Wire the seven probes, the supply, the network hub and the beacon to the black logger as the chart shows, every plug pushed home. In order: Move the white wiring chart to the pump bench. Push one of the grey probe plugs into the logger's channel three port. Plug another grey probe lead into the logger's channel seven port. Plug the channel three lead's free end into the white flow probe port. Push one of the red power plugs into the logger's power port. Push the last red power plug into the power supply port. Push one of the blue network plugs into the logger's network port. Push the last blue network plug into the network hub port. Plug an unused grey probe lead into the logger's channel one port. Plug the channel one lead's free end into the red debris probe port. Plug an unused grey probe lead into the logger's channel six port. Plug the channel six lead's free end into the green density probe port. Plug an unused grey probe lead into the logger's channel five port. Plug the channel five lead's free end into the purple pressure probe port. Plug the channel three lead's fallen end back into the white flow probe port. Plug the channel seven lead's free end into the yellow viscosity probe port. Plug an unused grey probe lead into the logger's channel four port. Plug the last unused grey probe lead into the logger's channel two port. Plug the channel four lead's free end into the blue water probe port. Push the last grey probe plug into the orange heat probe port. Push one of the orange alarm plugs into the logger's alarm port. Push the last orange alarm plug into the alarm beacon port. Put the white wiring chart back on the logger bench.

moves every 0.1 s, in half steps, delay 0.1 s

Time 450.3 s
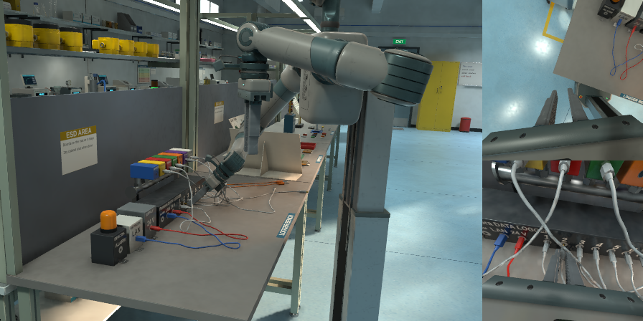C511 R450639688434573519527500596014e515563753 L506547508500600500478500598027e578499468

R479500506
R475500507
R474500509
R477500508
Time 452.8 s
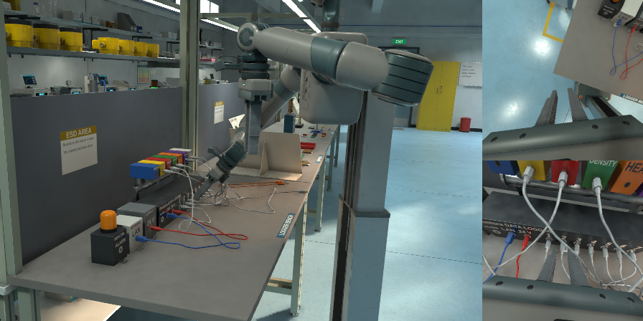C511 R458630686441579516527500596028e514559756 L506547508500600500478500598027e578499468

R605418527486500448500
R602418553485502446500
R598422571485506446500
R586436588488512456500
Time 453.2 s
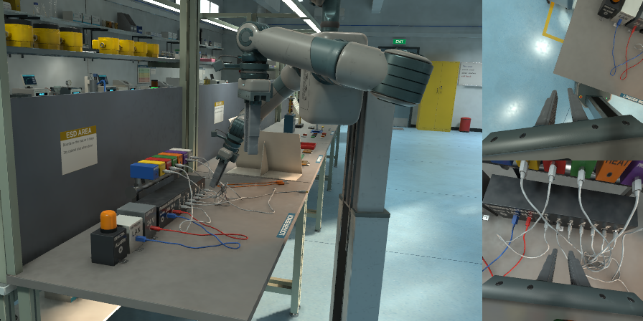C511 R476616689467594509527500596028e514549766 L506547508500600500478500598027e578499468

R576454604489520466500
R560478621493530481500e585404593
R549496634497538490500
R541508642499542498500
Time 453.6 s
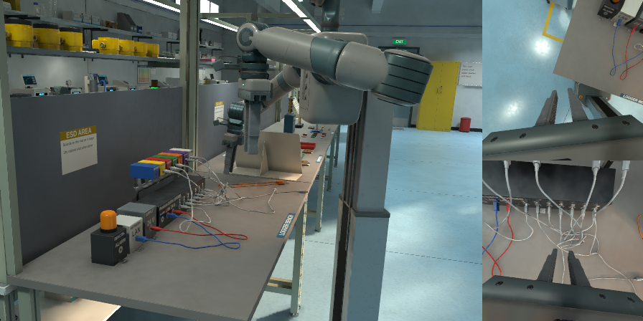C511 R489607707489599504538500593028e526533783 L506547509500600500478500598027e578499468

R538514645501544502500
R541518644503544503500
R548518638505544505500
R559520631505544505500
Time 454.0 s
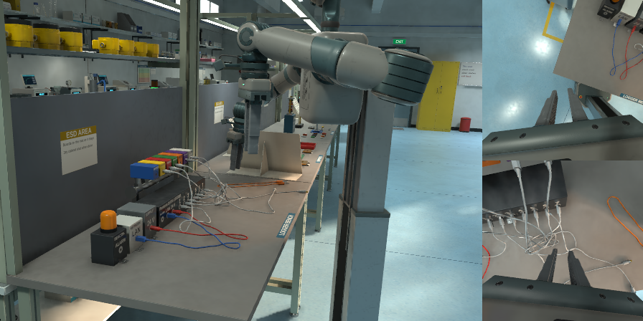C511 R496609732490599507561500579028e545515796 L506547509500600500478500598027e578499468

R569520624505544505500
R580522617505546505500
R588522609507546504500
R600524601507546504500
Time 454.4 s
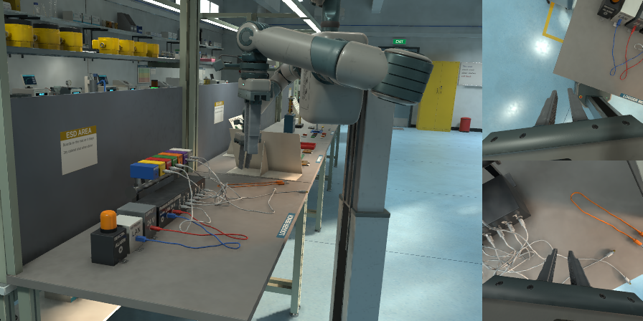C511 R508614755490599513581500559028e558499801 L506547509500600500478500598027e578498468

R609526595509546504500
R618526590509548504500
R621528585509548504500
R613530579509544504500
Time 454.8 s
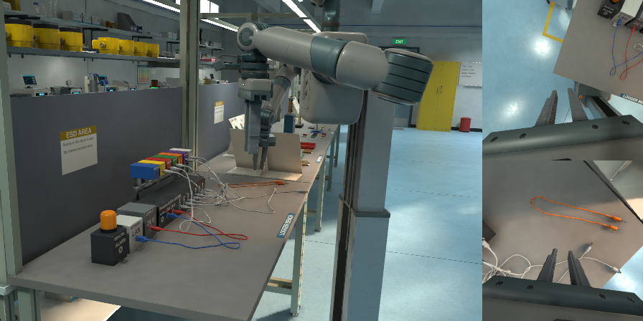C511 R527618773493598521594500533028e564487802 L506547509500600500478500598027e578498468

R597532567509538502500
R566536544506524500500
R535536524504514499500
R514526506
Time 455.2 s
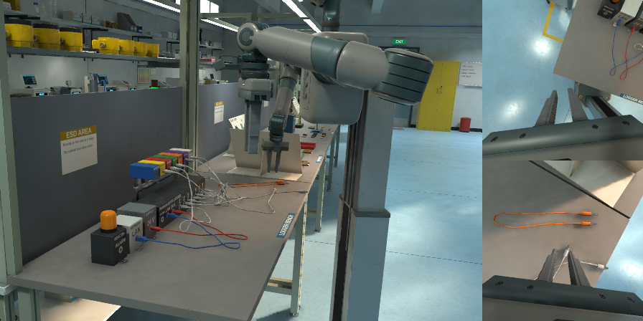C511 R544624786497596527600500510028e566484801 L506547509500600500478500598027e578498468

hold
R502502499
hold
hold
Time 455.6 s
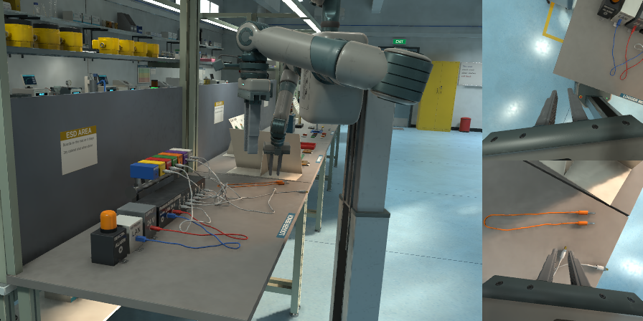C511 R546628787498596528600500507028e565487802 L506547509500600500478500598027e578498468

hold
hold
R501498498
hold
hold
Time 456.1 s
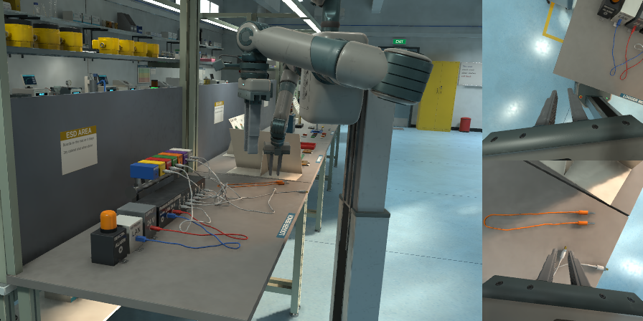C511 R546628786498596528600500507028e565488802 L506547509500600500478500598027e578498468

hold
R503518497496508499500
R505538496490518501500
R507562494484528500500
R509574494482532501500
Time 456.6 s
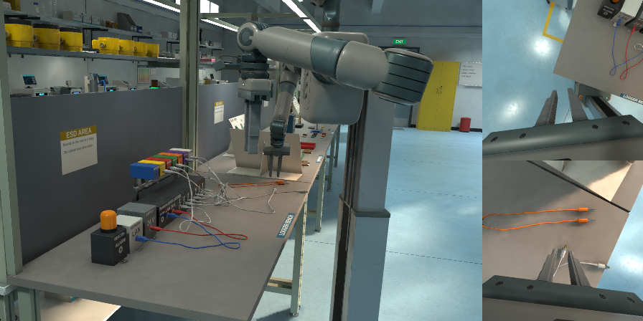C511 R546631786499597525600500503028e564490802 L506547509500600500478500598027e578498468

R509570494486528502500
R505558496492518502500
R504546499496508501500
R504538499
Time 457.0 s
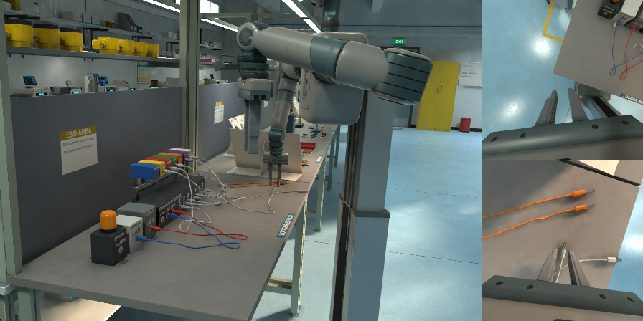C511 R547643785502599517599500486028e563498801 L506547509500600500478500598027e578498468

R504522499
R502510499500500500500
hold
hold
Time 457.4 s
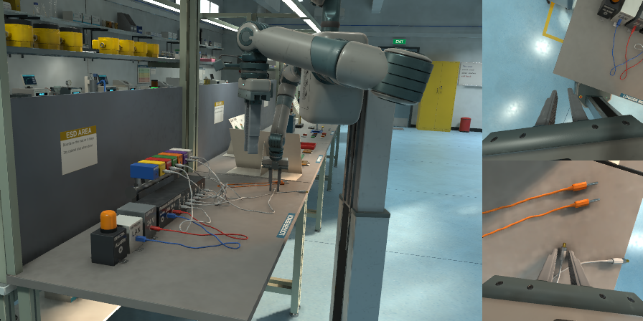C511 R547648785503599516599500485028e562503801 L506547509500600500478500598027e578498468

hold
R502498499500500500473
hold
hold
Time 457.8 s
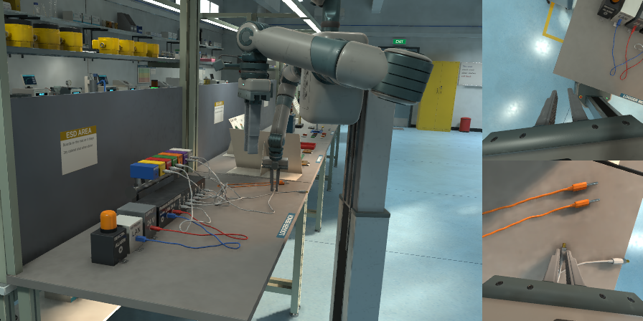C511 R547648785503599516599500485014e562503801 L506547509500600500478500598027e578498468

hold
R501490498
R500472494
R499448490
R500426484
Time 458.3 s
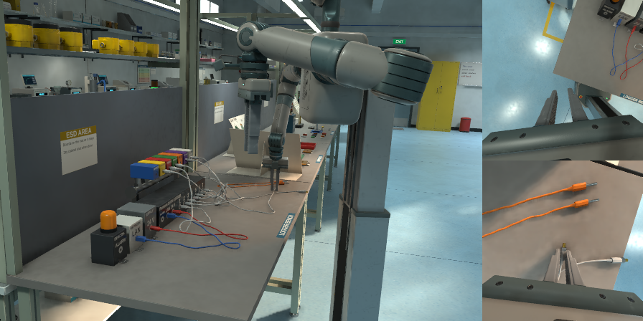C511 R547647784503599516599500485013e562502801 L506547509500600500478500598027e578498468

R499422482
R500430484
R501454489
R501476496
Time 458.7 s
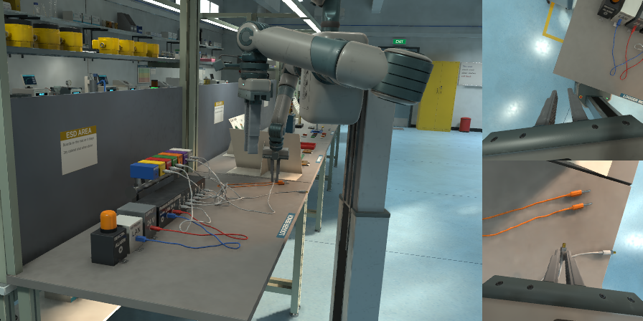C511 R546634782503599516599500485013e564491802 L506547509500600500478500598027e578498468

hold
hold
hold
R491492484500494500500
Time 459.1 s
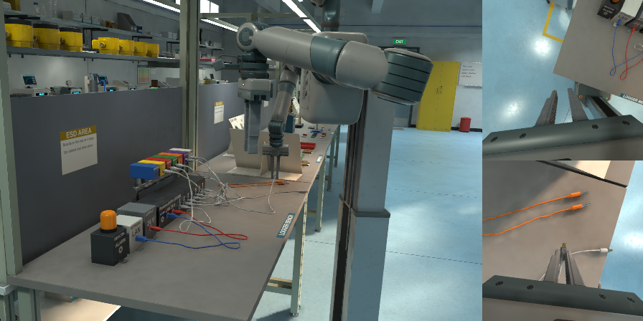C511 R546631781503599516599500485013e565488802 L506547509500600500478500598027e578498468

R477484463500486500500
R456474431500472500500
R440466411498462501500
R427458391498456501500
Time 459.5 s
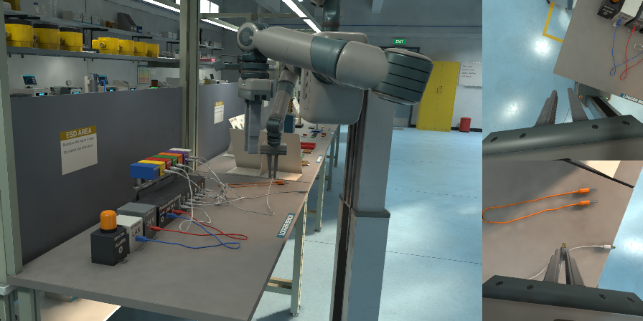C511 R541628773501599516600499496013e564489802 L506547509500600500478500598027e578498468

R422454382498452501500
R419454377498450501500
R419454377498450501500
R419454377500450500500e439592481
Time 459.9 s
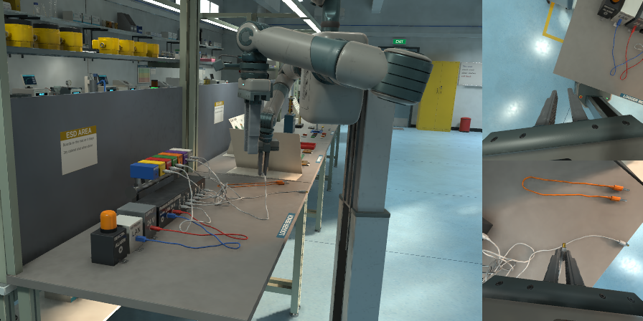C511 R527620752497599514597500526013e560498801 L506547509500600500478500598027e578498468

R420456375500452500500e422598474
R422460372500452500500e405600464
R424462372500454500500
R425466371500456500500
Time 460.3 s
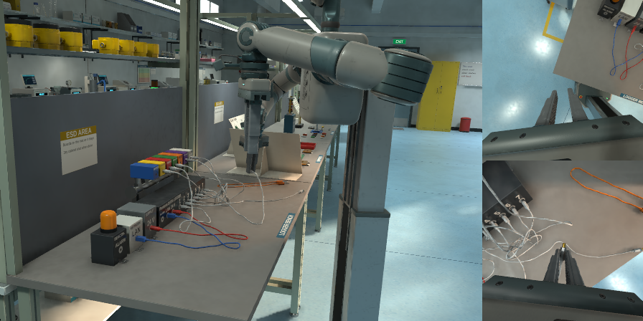C511 R512612729493599512584500554013e548515797 L506547509500600500478500598027e578498468

R425468369500458500500
R427470369498460501500
R426472367498462501500e371572398
R428476366500462500500e371560390
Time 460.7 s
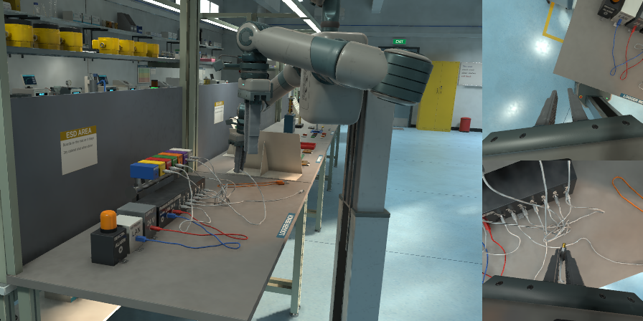C511 R498607705490599510568500574013e526533784 L506547509500600500478500598027e578498468

R430476364500464500500e372546381
R428476366500464500500e382532379
R425476369499466502500e393518382
R418478381499468502500
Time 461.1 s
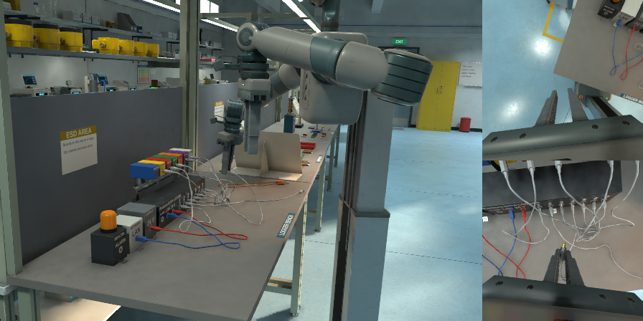C511 R484603681489599507549499587013e503542763 L506547508500600500478500598027e578499468

R407480395499472502500
R391480414499476502500
R377482430499482502500
R368484449499486504500
